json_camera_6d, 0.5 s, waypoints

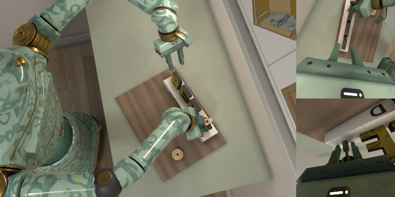R 215 103 1047, 61 14 78, -22 -92 33, 33. L 103 -126 983, 24 66 71, -86 48 -16, 34. Base. Camera 1090, -2 -33 -94
{"right": {"position": [0.215, 0.103, 1.047], "rotation": [-0.762, 0.370, 0.532, -0.215, -0.919, 0.331], "gripper": 0.033}, "left": {"position": [0.103, -0.126, 0.983], "rotation": [0.444, 0.571, -0.690, -0.862, 0.483, -0.155], "gripper": 0.034}, "base": [0.000, 0.000, 0.000]}

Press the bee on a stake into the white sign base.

{"right": {"position": [0.190, 0.098, 1.017], "rotation": [-0.765, 0.361, 0.533, -0.204, -0.921, 0.331], "gripper": 0.033}, "left": {"position": [0.103, -0.126, 0.984], "rotation": [0.445, 0.571, -0.690, -0.862, 0.483, -0.156], "gripper": 0.034}, "base": [0.000, 0.000, 0.000]}
